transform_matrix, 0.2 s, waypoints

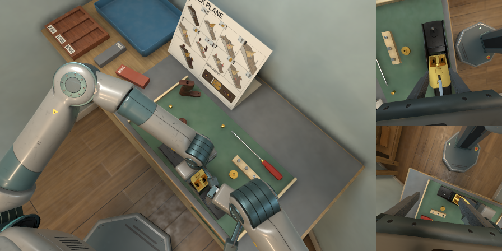R 441 -282 259, 0 0 -100, 0 100 0, 128. L 518 -115 81, 0 0 -100, -96 27 0, 60. Base. Camera 324 -221 1012, 32 23 -92, 57 -82 0
right matrix: -1.000 0.000 -0.002 0.441 0.000 1.000 0.002 -0.282 0.002 0.002 -1.000 0.259; gripper: 0.128
left matrix: -0.270 -0.963 0.001 0.518 -0.963 0.270 0.002 -0.115 -0.002 0.000 -1.000 0.081; gripper: 0.060
base: 0.000 0.000 0.000

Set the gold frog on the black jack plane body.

right matrix: -1.000 0.000 -0.002 0.440 0.000 1.000 0.002 -0.282 0.002 0.002 -1.000 0.259
left matrix: -0.270 -0.963 0.000 0.518 -0.963 0.270 0.000 -0.112 0.000 0.000 -1.000 0.074; gripper: 0.050
